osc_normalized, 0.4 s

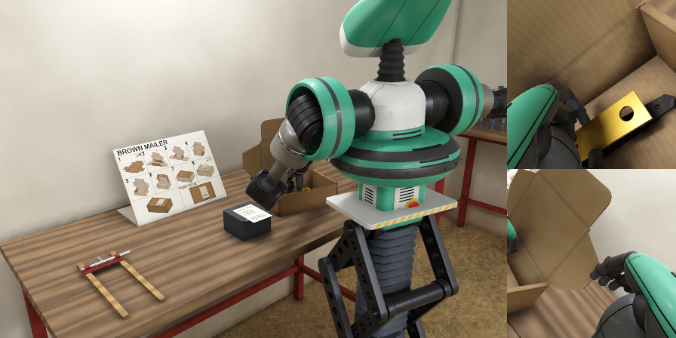R 494 -256 1046, 33 27 -90, 70 57 43, 86, tips 15 -4 124, 21 98 125, 4 97 125, -13 98 122, -28 99 105. L 503 -13 878, -2 0 -100, -100 -2 2, 18, tips 17 -24 107, 17 -69 108, 6 -45 63, -10 -43 56, -22 -42 51. Base. Camera -859 766 1559, 86 -39 -34, -42 -91 -3

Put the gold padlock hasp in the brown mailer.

[0.000, 0.000, 0.000, 0.000, 0.000, 0.000, -0.80, 0.000, 0.000, 0.000, 0.000, 0.000, 0.000, 0.000, 0.000, 0.000, 0.000, 0.000, 0.000, 0.000, 0.000, 0.000, -0.001, 0.001, -0.159, 0.000, 0.000, 0.000, 0.94, 0.000, 0.000, 0.000, 0.000, 0.000, 0.000, 0.000, 0.000, 0.000, 0.000, 0.000, 0.000, 0.000, 0.000, 0.000, 0.000, 0.000, 0.000]
